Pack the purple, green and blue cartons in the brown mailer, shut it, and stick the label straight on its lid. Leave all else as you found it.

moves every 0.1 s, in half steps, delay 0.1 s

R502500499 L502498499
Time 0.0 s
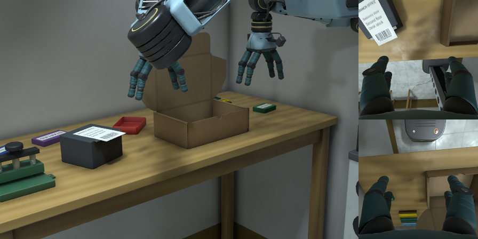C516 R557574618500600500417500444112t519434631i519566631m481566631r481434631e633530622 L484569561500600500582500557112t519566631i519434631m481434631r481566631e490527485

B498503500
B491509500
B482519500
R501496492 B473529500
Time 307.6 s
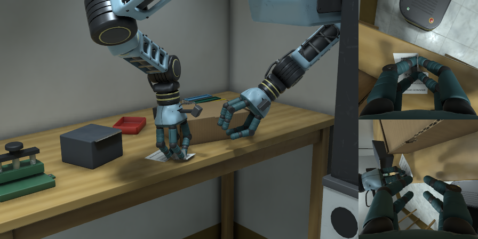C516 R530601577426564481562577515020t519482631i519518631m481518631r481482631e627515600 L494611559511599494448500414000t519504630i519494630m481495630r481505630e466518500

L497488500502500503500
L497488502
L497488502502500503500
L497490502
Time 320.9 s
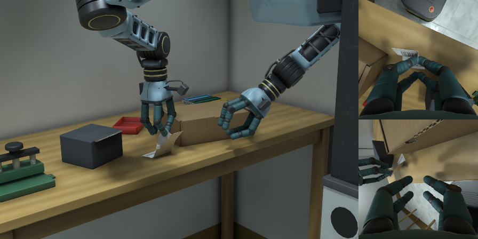C516 R530601577426564481562577515020t519482631i519518631m481518631r481482631e627515600 L484597566503600498449500414000t519504630i519494630m481495630r481505630e461511499

hold
hold
hold
Rt500505500i500496500m500495500r500505500 L499480496
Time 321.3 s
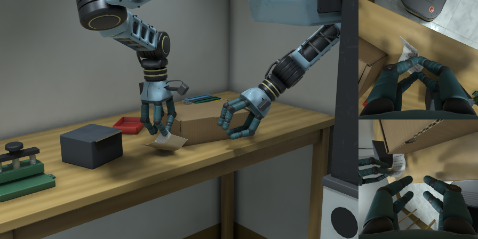C516 R530601577426564481562577515020t519482631i519518631m481518631r481482631e627515600 L484597566503600498449500414000t519504630i519494630m481495630r481505630e462511500

L499458496
Rt500505500i500496500m500495500r500505500 L498434494e481466492
R502496499t500504500i500496500m500495500r500504500 L500420493
R508482501t500501499i500498499m500497499r500502499 L498412491
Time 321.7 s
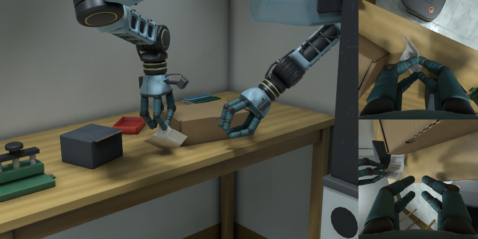C516 R530601577426564481562577515012t519487631i519514631m481514631r481486631e627515600 L484592565503600498449500414000t519504630i519494630m481495630r481505630e460509498

R518462504t500505498i500492497m500491497r500509497 L500410493
R533434510t500502500i500497499m500497499r500503499 L500406497502498499500
R543412518t500506498i500492497m500491496r500508496 L505406504505496496500
R550396527499504496500t500509497i500487495m500487494r500513494 L516416518513492490500
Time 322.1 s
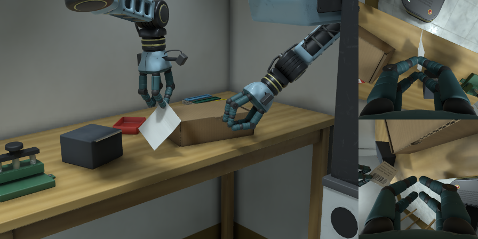C516 R533595578426564482563576515002t519491630i519509629m481508630r481492629e630510601 L483576565503600499449501414000t519504630i519494630m481495630r481505630e456502495

R551396534497510492500t500499501i500502501m500500501r500499501 L524434532521486484500
R540420543493520488500t500496502i500505503m500505502r500496503 L532460546527482480500
R527452550490528483500r500496502 L535480554532480479500e500506497
R515480554489534478500 L540494557533478478500
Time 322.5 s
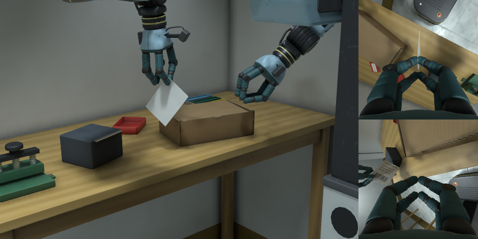C516 R541578584427567485566574511000t519492630i519508630m481507630r481492630e638491604 L487564570510599510456513411000t519504630i519494630m481495630r481505630e454499493

R510494557489536476500e471448512 L540498557533478478500
R509500556489538476500e472466509 L540498557533478478500
R508500554489538476500e478472507 L540498557534478479500
R508500551489538476500e475476506 L543498558536478478500
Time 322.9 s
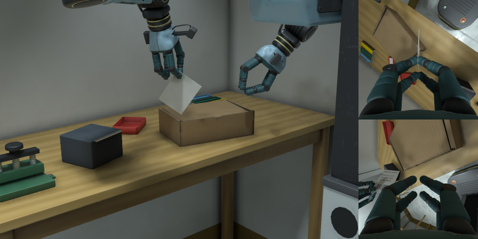C516 R544576594434575495575565491005t519490631i519511631m481510631r481490631e635482605 L494563581520593530471535411000t519504630i519494630m481495630r481505630e455502493

R507500552489536476500e470476507 L545500556536478478500
R507502552489536476500e470476507 L543500558536480478500
R507500552489538476500e468476507 L540500557536480478500
R507500552489538476500e469484506 L540504557536480478500
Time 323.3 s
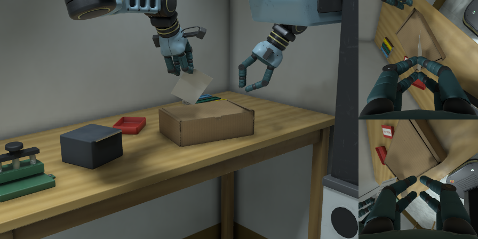C516 R545577603445584502579553470005t519490631i519511631m481510631r481489631e631478606 L501562591526582551488555417000t519504630i519494630m481495630r481505630e457507494

R507500552489538476500e469490506 L539508556536480481500
R507502552489538476500e476498505 L527524550537484490500
R507502552490538477500e472506506 L516536541538490497500
R507502552490538477500e479514506 L505542526532494503500
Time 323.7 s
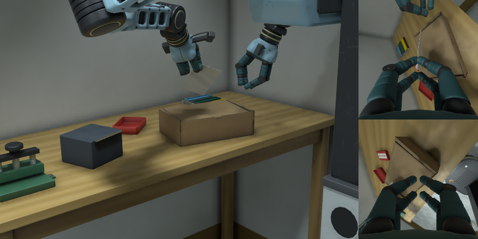C516 R547577613459591507577538449005t519490631i519511631m481510631r481489631e626476607 L508563602528567569504571430000t519504630i519494630m481495630r481505630e461515495

R507500552490536477500e479518506 L500536513525498506500
R507500552489536476500e476522505 L500524503
R508500554489538476500e474522505
R505502554489538476500e466528505
